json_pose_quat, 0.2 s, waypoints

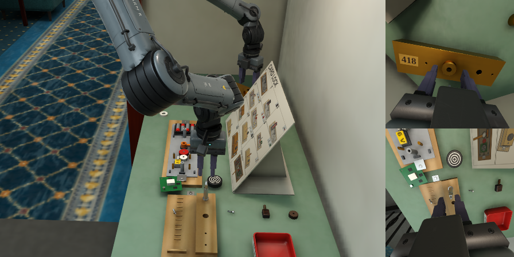R 298 -205 123, 0 0 -100, 100 -2 0, 24. L 480 427 92, 1 0 -100, -77 64 0, 55. Base. Camera 262 -1110 849, -1 84 -54, 100 2 2
{"right": {"position": [0.298, -0.205, 0.123], "rotation": [0.002, -0.713, -0.701, 0.000], "gripper": 0.024}, "left": {"position": [0.480, 0.427, 0.092], "rotation": [0.004, -0.425, 0.905, 0.000], "gripper": 0.055}, "base": [0.000, 0.000, 0.000]}

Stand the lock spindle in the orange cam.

{"right": {"position": [0.298, -0.205, 0.124], "rotation": [0.001, -0.714, -0.700, 0.000]}}
